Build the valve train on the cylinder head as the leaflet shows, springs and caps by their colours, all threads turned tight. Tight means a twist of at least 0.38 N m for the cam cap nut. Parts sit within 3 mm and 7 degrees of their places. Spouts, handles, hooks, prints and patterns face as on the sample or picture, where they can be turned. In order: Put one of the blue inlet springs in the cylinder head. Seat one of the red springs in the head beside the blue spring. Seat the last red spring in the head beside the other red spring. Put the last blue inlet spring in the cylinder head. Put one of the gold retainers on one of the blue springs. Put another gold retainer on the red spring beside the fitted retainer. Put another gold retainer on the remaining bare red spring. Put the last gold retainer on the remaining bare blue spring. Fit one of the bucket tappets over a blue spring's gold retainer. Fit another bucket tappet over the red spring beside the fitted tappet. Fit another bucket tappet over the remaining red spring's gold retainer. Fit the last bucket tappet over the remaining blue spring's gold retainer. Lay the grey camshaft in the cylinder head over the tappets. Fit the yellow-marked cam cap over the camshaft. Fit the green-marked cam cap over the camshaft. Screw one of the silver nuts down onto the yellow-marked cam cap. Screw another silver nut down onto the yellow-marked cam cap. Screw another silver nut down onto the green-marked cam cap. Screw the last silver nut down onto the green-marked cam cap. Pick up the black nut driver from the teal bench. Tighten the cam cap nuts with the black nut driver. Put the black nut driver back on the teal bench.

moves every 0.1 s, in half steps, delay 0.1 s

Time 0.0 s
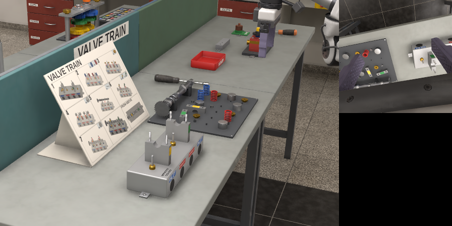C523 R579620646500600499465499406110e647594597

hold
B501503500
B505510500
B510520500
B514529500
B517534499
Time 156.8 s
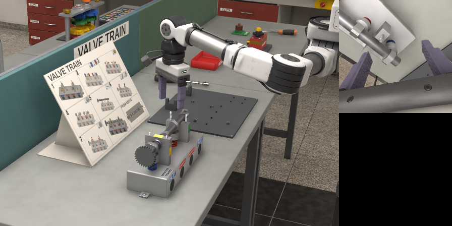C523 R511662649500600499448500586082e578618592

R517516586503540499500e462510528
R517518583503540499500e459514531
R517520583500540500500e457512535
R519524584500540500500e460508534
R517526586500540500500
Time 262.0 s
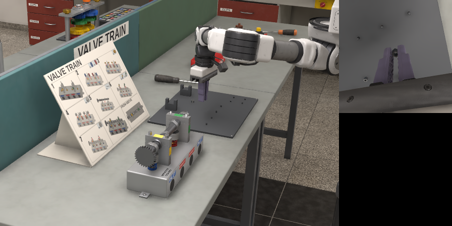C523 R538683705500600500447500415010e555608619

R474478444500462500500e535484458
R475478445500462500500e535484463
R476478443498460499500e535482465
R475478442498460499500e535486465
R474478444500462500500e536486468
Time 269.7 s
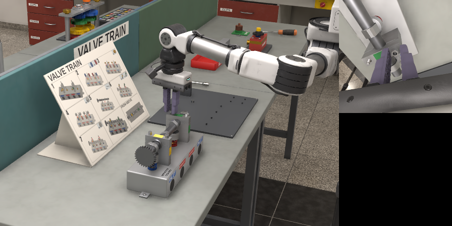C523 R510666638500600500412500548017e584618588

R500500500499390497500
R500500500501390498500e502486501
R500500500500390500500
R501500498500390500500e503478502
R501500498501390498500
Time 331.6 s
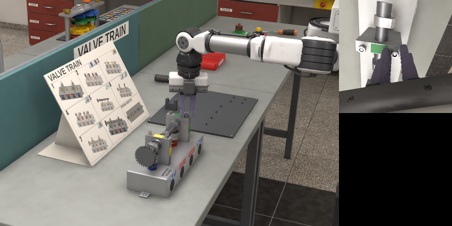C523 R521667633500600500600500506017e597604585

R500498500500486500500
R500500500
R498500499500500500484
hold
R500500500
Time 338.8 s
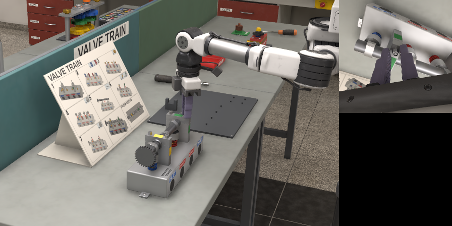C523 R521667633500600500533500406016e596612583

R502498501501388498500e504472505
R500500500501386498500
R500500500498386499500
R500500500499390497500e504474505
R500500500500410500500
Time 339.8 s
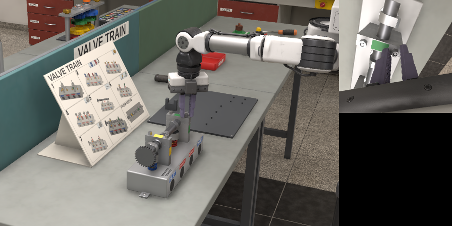C523 R521667633500600500598500517016e597603585

hold
hold
hold
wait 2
R502500501500504500500
R502500501500524500500e500500500
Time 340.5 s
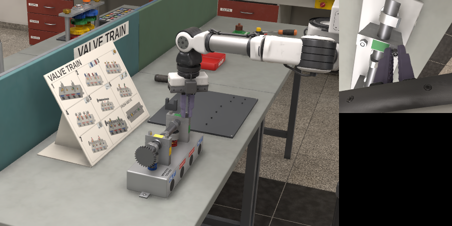C523 R521667633500600500598500517010e597603585

R502500501500548500500
R502500501500576500500
R502500501500598500500e500524493
R502500501500612500500
R502500501500614500500e496526495
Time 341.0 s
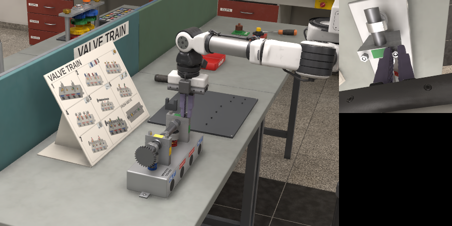C523 R521667633500600500591500459009e597606585

R502500501502614501500
R502498501502614501500e498522496
R500498500500614500500
R500498500499614502500e497520498
R500498500501614503500e499520497
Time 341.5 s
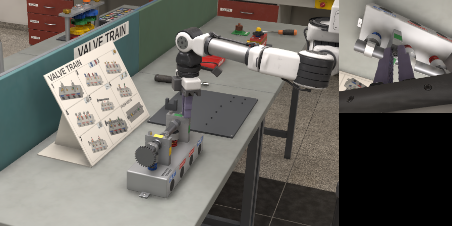C523 R521667633501600500514500401009e596613583

R502498501501614503500
R502498501500614500500e496516500
R501498503500614500500
R499498502500612500500e496516500
R499498502501612503500
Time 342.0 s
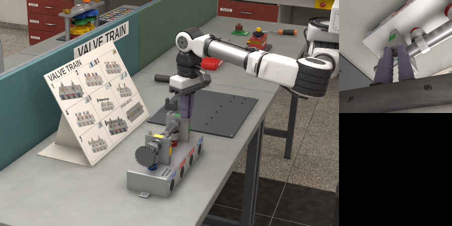C523 R521667633500600500423500436009e596618583

R500498500501614503500e497512501
R501498503501614503500
R501498503500612500500e498512499
R501498503500612500500
R501498503502614501500e497512501
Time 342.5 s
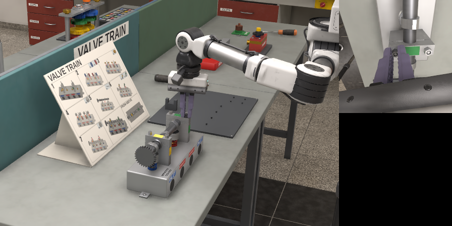C523 R521668633500600500405500530010e595622583

R501498503502614501500
R501498503501614503500e500508500
R501498503501612503500
R501498503502612501500e501512498
R501498503500610500500
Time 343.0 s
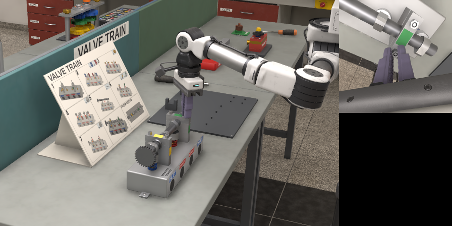C523 R521668633500600500475500597009e594625583

R499498502500592500500
R500500500500470500500
Re503490499
hold
hold
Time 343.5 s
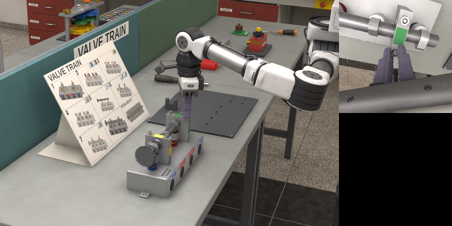C523 R521667633500600500490500600010e594627583

hold
R502500501500500500510
R502500501500500500507
hold
hold
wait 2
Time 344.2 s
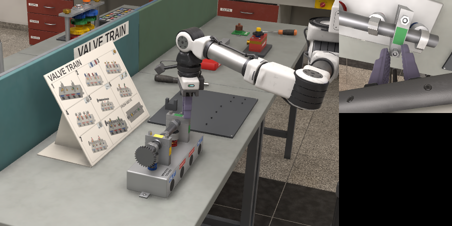C523 R522667633500600499490501599017e594626583

hold
hold
R500490500e500490500
R499476502500500500530e503472499
R498456508500504500500e495462504
R496440518500508500500e492442509
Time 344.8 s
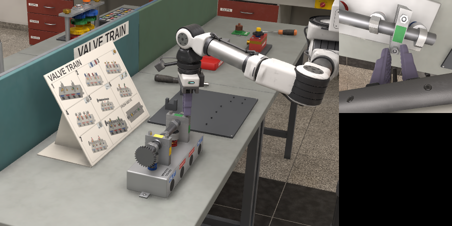C523 R521664633500600500490500600017e594623583

R490430539500510500500e478426520
R487434560500512500500e464438527
R484452579502512501500e447462536
R482472590501512503500e444476538
R481488587e443484540
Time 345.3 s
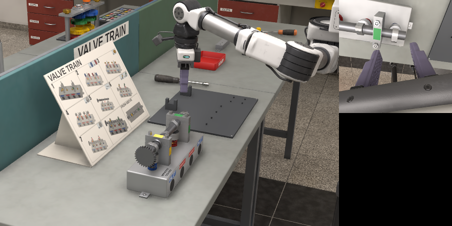C523 R518649650499600500501500600047e584608591

R484496575500502500500e449490537
R488500554e464492527
R493502534
R498500515
R500500504
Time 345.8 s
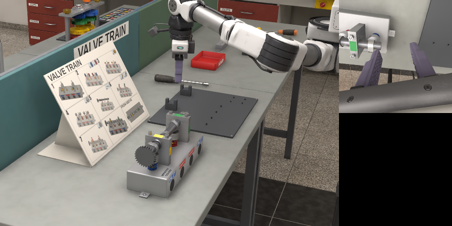C523 R515648663499600500502500600047e575606597

hold
hold
B500499500
B501494500
B502487500
B504480499
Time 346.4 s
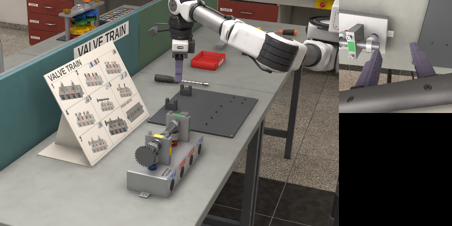C523 R515648664499600500502500600047e576606598

B505474499
R499500502 B506469499
B506464500
B507461499
B507458499
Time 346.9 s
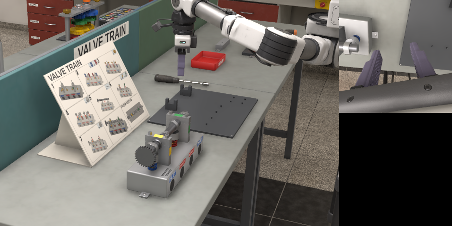C523 R518648680499600500502500600047e578606612

B507457499
B507457499
B507459499
B507461499
B507465499
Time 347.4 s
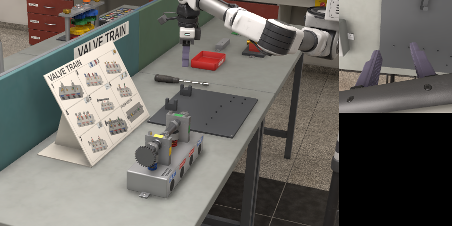C523 R523648702499600500503500600047e582606634

B506469499
B505474499
B503480500
B502486500
hold
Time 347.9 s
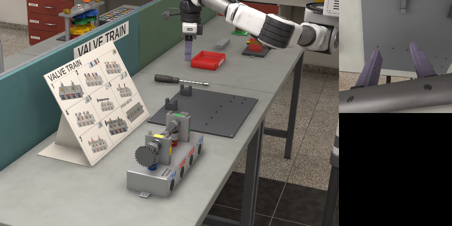C523 R526648717499600500503500600047e585606650

hold
hold
hold
hold
R498498511
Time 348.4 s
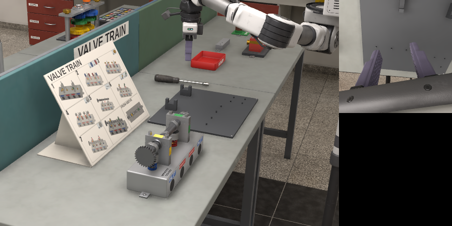C523 R526648717499600500503500600047e586606651

R495500523
R491508546
R485518566
R482528583e447502552
R480534593e443500561
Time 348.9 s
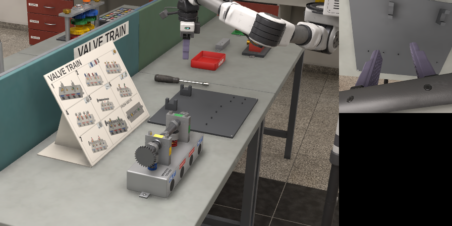C523 R523650728499600500503500600047e580607656

R480538598e442506568
R480540598e444516569
R478542597e447520571
R478542597e451516576
R479544595501502503500e456520576
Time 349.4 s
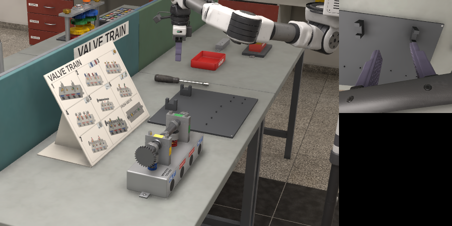C523 R518661753499600500503500600047e565609674

R480546593501506503500e460524576
R481550592501510503500e463524583
R481552592501512503500
R481554592499512502500
R479552591500512500500
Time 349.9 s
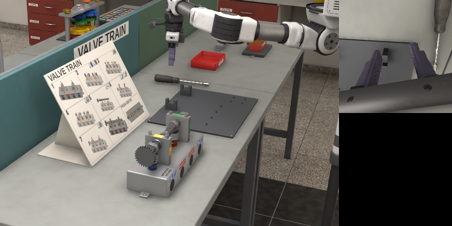C523 R512673778497600500510500600047e555615695

R481552592502512501500e482530586
R480552589501512503500e488526589
R483548581501508503500e492524585
R485544570501506503500
R489532548
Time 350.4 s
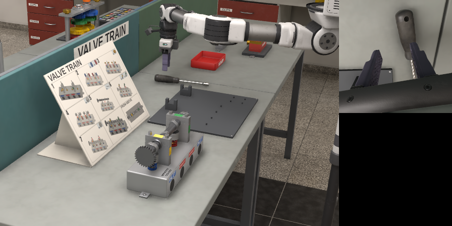C523 R508686800497600500519500598047e551623718

R495522527
R495510511
hold
hold
hold
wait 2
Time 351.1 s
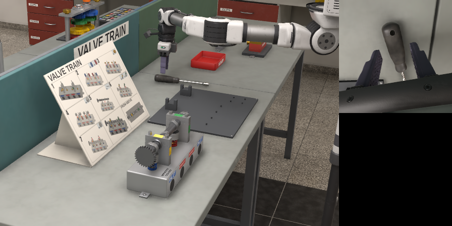C523 R506690806496600501520500598047e551626726

hold
R498498499
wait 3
R501516498
R504532498
R507550497
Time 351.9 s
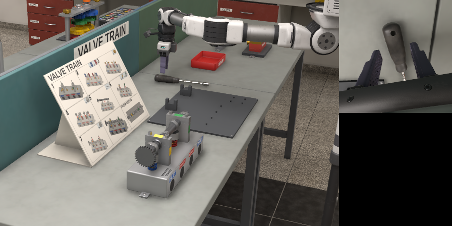C523 R506692805496600500520500598047e551628725

R507554497e501522498
R506546499
R503528499
R502516501
hold
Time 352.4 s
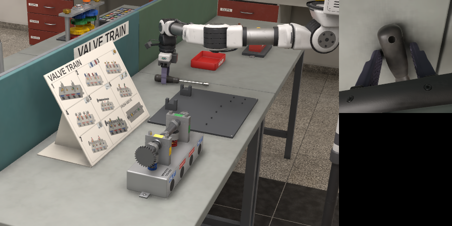C523 R507702805496600500520500598047e551632725

R498504499500500500460
R498504499501500498460
R498504499500500500460
R498504499500500500500
R499504502502500501460
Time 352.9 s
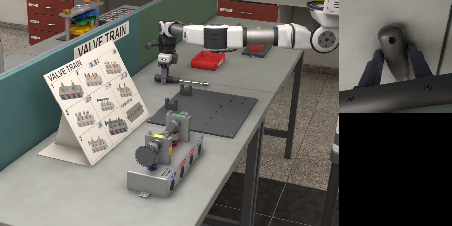C523 R507702805496600500520501598034e551632726

hold
R500504500500500500500
hold
hold
R498496499
R498490499
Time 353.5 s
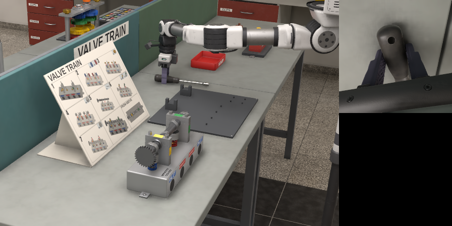C523 R507702805496600500520500598033e551632726

R500476500
R504460500500498500500
R521432496500484500500
R542416493499470497500e498452473
R570444489499464497500e500462462
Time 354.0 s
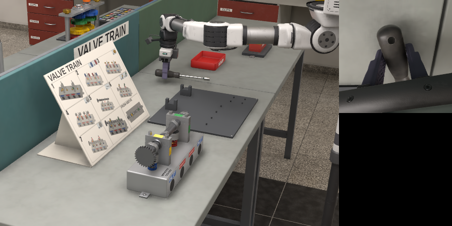C523 R509694804496600500515500599033e551629723

R588492486499464497500e500486458
R579542486499470497500e500514465
R554564489499478497500
R528558493
R511536497500496500500
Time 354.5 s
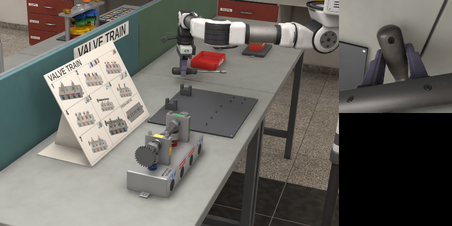C523 R527696801497600499486500599033e551628715

R503518499
R500510500
hold
hold
hold
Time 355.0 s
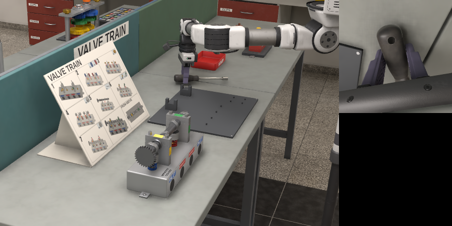C523 R527700801496600499486500599033e551630715

hold
hold
R500502500
R502504501
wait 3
R500500500
R500504500
R500508500
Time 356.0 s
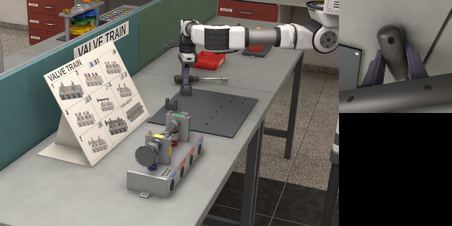C523 R527701801496600499486500599033e551630715

R500510500
R500510500
R500510500
R500510500
R500496500
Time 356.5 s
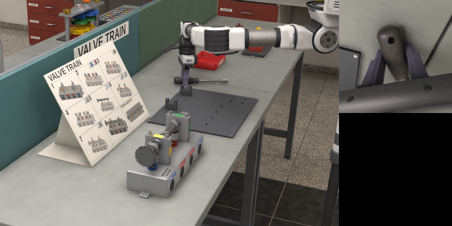C523 R527703801496600499486500599033e551631715

hold
hold
hold
hold
hold
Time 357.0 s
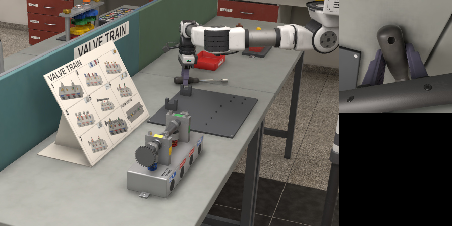C523 R527702801496600499486500599033e551631715

R501498498500500500513
hold
hold
R500500500501500498500
hold
hold
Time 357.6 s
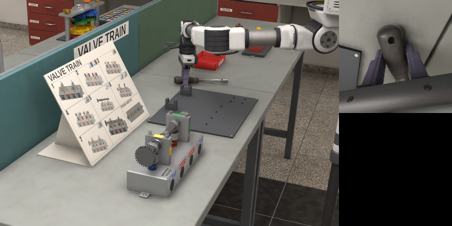C523 R527702801496600499486500599033e551631715

hold
hold
hold
hold
hold
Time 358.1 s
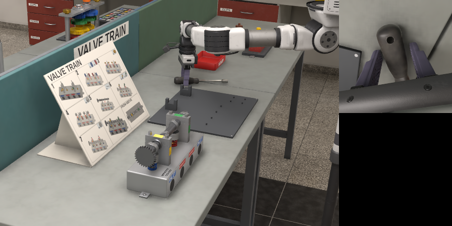C523 R527702801497600500486500599046e551631715

hold
hold
R500488500
R500474500
R500454500500500493500
R503440499502500482500
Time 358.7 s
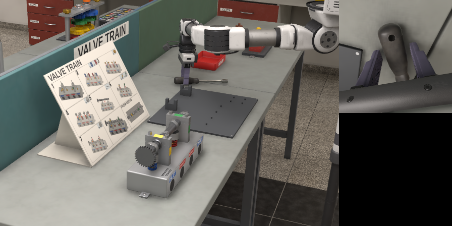C523 R528699801497600500486500599046e551630714

R504434500505500473500e500484504
R506436501505500465500
R508438502504500463500
R506440501505500461500
R500444500507500462500
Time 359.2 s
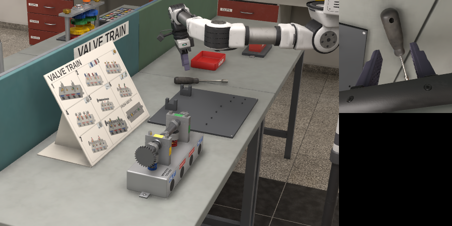C523 R529682801524597503486500599046e550628717

R494454499506498464500
R493492500504498463500e501518536
R494534501504500463500e504536540
R498562499503500469500e505546534
R501566498502500478500
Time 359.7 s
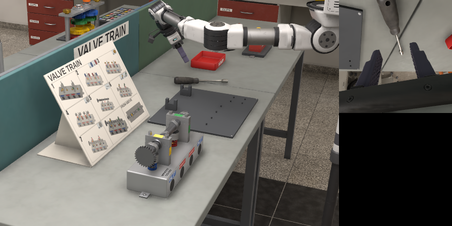C523 R528678801552585508485500599046e551632724

R503552499503500488500
R502536501
hold
R500506500
hold
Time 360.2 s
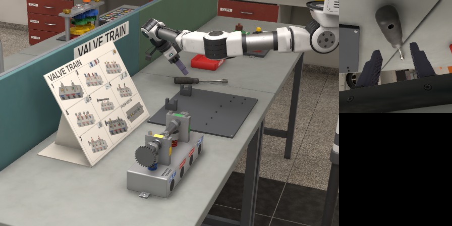C523 R529689801561578510485499599046e552640727

hold
R502514501
R504530500
R509546501
R511550502
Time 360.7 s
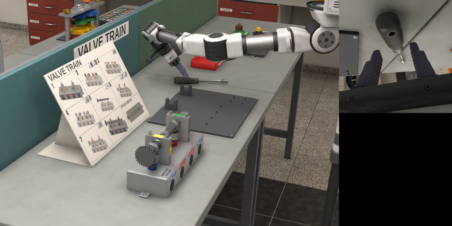C523 R529693801561578510485499599046e552642727

R511542502e503516502
R504528500
R500512500
hold
R500502500
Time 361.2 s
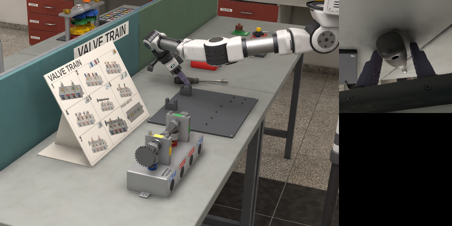C523 R530701801561578510485500599046e553646727

R500502500500500500460
R500502500500500500460
R500502500500500500460
hold
hold
R499502502500500500464
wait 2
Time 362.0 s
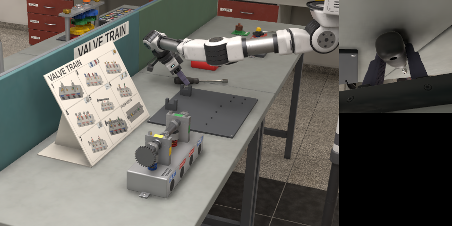C523 R530701801561578509485500599033e553646728

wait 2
R500498500
R500492500
R498472492
R495448481
R490428459501496503500e492464448
R486420439500494507500e492456425
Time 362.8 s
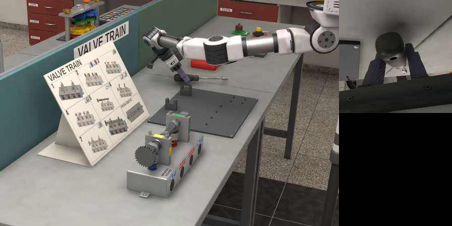C523 R530696800561579509485500599033e552644725

R483422424498490511500e497454409
R485428418496488514500
R484434415494486517500
R484436412495486520500
R483438410493484524500e523450406
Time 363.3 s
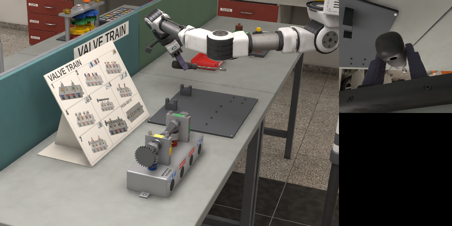C523 R526677781550586513476500597033e552633702

R484438408491484525500e530444410
R486438409490484527500e535444413
R487442407490484527500e541448417
R486442404488484528500e544446421
R487446403488482528500e550450427
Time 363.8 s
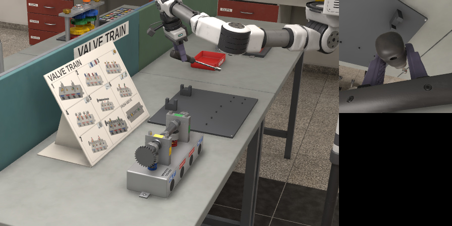C523 R522660754523597510461499592033e563617675

R484442403486482527500e551450433
R485446402486482527500e554454439
R486446400483482527500e558452444
R488446398482482529500e560454448
R489448399482482526500e559456454
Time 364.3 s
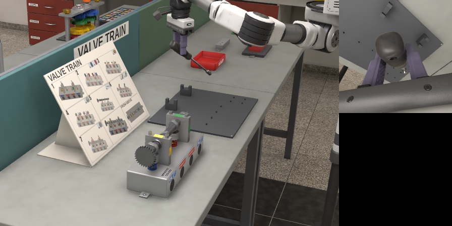C523 R519647731500600501448499585033e574607662

R489450399482480526500e559458461
R488452401480480525500e556460466
R488452401477482526500e555464473
R489454404476482523500e552466476
R489456404476482523500e550468479
